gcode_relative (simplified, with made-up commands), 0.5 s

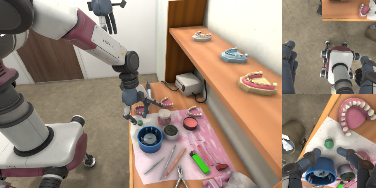R 629 -87 37, 14 -16 -98, 76 64 0, 31, tips 0 -26 145, 23 103 129, 0 23 146, -23 103 129. L 504 167 289, 0 0 -100, 0 -100 0, 126, tips 0 76 145, 23 -74 147, 0 -74 147, -23 -74 147. Camera 661 -511 485, -4 79 -61, 100 0 -6

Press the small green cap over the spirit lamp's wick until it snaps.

T1 G91 G1 X0.4 Y1.4 Z-9.3 A0.0 B0.0 C0.0 S31.4
T2 G91 G1 X0.0 Y0.1 Z0.0
